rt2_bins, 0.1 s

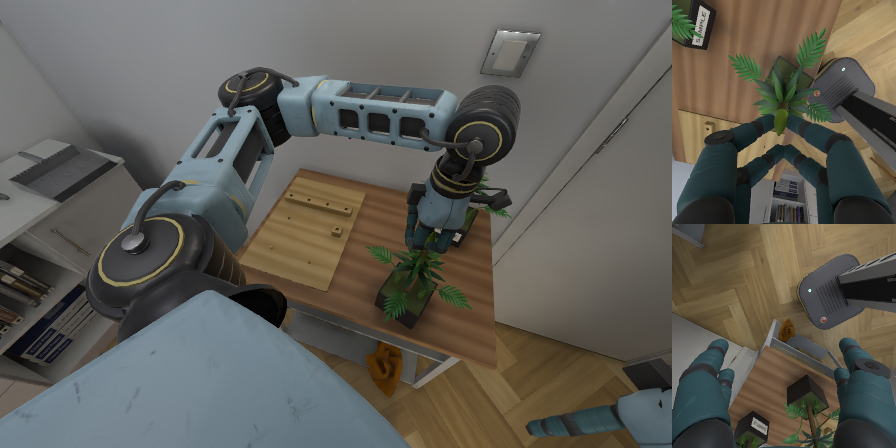R 339 -138 249, 0 0 -100, -87 50 0, 112, tips 19 -66 131, 19 66 131, -19 66 131, -19 -66 131. L 398 167 268, -1 7 -100, -73 -68 -4, 8, tips 18 8 130, 19 -15 131, -19 -5 130, -19 5 130. Base. Head 49 50. Camera 104 58 636, 43 49 -76, 75 -66 0

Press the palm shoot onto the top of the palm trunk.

0 128 128 128 128 128 128 0 128 128 128 128 128 128 128 128 128 128 128 128 128 128 126 128 128 128 255 128 128 128 128 128 128 128 128 128 128 128 128 128 128 128 128 128
